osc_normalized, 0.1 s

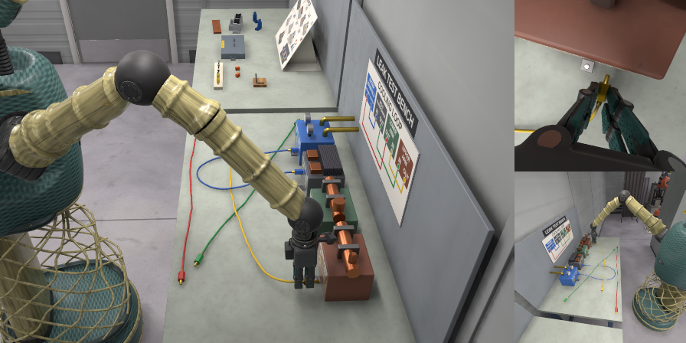R 728 -674 905, 5 -1 -100, -26 -96 -1, 17. Base. Camera 336 -1465 1938, 25 75 -61, 95 -30 1

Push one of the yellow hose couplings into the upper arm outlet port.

[0.018, 0.004, 0.001, 0.003, 0.014, 0.013, 1.00, 0.000, 0.000, 0.000]
